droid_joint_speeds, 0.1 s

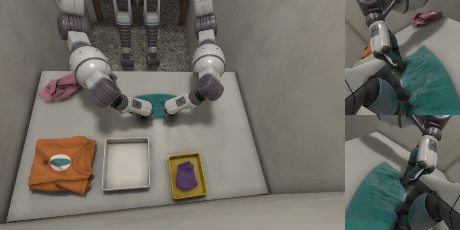R joints 39 14 -25 84 55 -81 -54, 680 -26 22, 1 4 -100, 21 98 4, 0, tips 17 50 153, 29 64 155, 7 61 153. L joints 37 17 -18 84 58 -84 -59, 683 108 24, 1 -4 -100, -22 98 -4, 0, tips 20 -47 154, 30 -66 156, 7 -56 151. Torso joints 549. Base. Camera 1035 -42 822, -40 18 -90, 14 98 13

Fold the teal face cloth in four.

[0.00, 0.00, 0.00, 0.01, 0.00, -0.01, 0.01, 1.00, 0.000, 0.000, 0.000, 0.000, 0.000, 0.000, 0.000, 0.000, 0.000, 0.00, 0.01, 0.00, 0.02, 0.01, -0.01, 0.02, 1.00, 0.000, 0.000, 0.000, 0.000, 0.000, 0.000, 0.000, 0.000, 0.000, 0.000, 0.000, 0.000, 0.00]
